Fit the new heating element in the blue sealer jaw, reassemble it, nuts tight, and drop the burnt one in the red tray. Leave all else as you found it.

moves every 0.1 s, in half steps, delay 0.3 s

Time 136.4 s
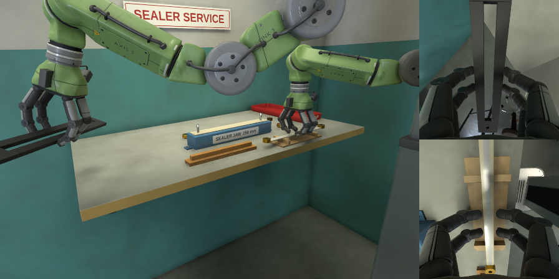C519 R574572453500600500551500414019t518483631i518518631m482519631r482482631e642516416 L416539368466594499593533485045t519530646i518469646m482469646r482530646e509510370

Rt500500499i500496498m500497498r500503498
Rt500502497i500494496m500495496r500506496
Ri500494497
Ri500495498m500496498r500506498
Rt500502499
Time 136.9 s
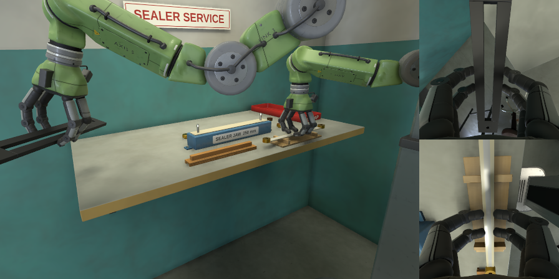C519 R574573453500600500551500414013t518485631i518514631m482514631r482485630e642516416 L416539368466594499593533485045t519530646i518469646m482469646r482530646e509510370

Ri500494497m500495497r500507497
R503494499t500503499i500493497m500494497r500508497
R503486499i500492496m500493496r500509496
R501476498t500504498i500492496m500492496r500510495
R501468498t500505497i500491495m500491495
R503466499i500490495m500490495r500511494
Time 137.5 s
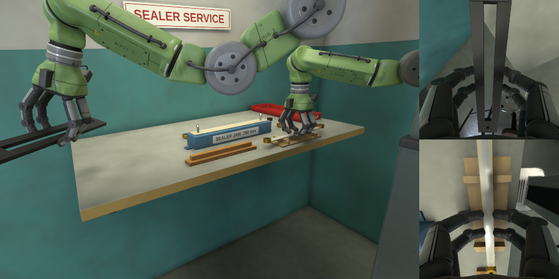C519 R574572453500600500551500414012t518485630i518513630m482514630r482485631e642516416 L416539368466594499593533485045t519530646i518469646m482469646r482530646e509510370

R503466499t500506496r500512493
R502478501i500489494m500489494r500513493
R502492501
hold
hold
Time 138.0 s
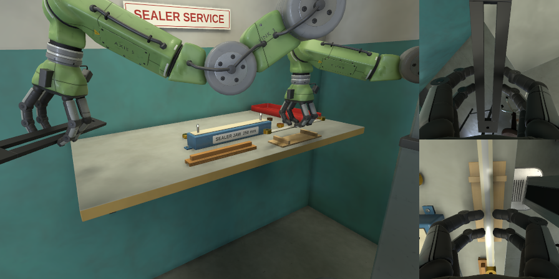C519 R574565453500600500551500414012t518485630i518513630m482514630r482485631e641514417 L416539368466594499593533485045t519530646i518469646m482469646r482530646e509510370

R491478500
R476458503
R446442508501500503500
R421438513502500505500
R400452517503502506500
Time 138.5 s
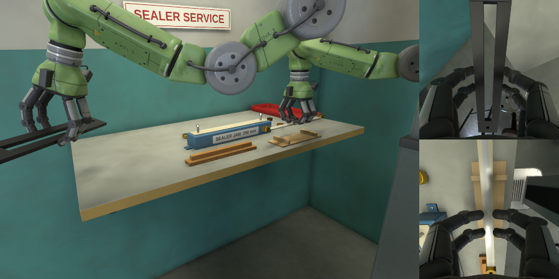C519 R572561453500600500551500414012t518485630i518513630m482514630r482485631e640513417 L416539368466594499593533485045t519530646i518469646m482469646r482530646e509510370

R389472518503502506500
R382488517503500506500
R384496518
R385500516
R391504517500502500500
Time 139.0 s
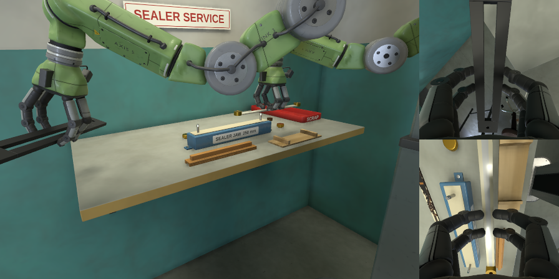C519 R547550457497600502550504413012t518485630i518513630m482514630r482485631e621507426 L416539368466594499593533485045t519530646i518469646m482469646r482530646e509510370

R417510512497502496500
R445516509497500494500
R475522505497500496500
R495524502r500514492
R504516500
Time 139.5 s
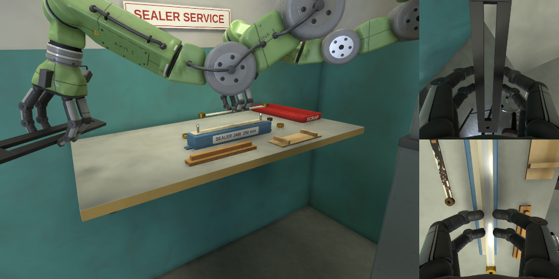C519 R520552461499600501549501413012t518485630i518513630m482514630r482485631e594501434 L416539368466594499593533485045t519530646i518469646m482469646r482530646e509510370

R504504500
hold
R503500499500500500500
hold
hold
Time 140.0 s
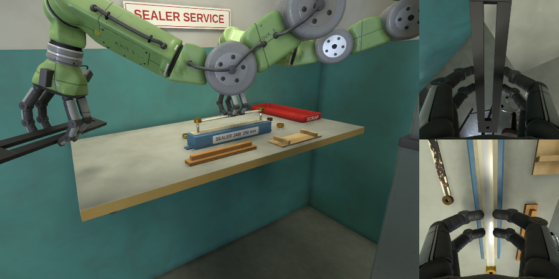C519 R518556462500600501549500413012t518485630i518513630m482514630r482485631e590500436 L416539368466594499593533485045t519530646i518469646m482469646r482530646e509510370

hold
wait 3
R503496499
hold
hold
hold
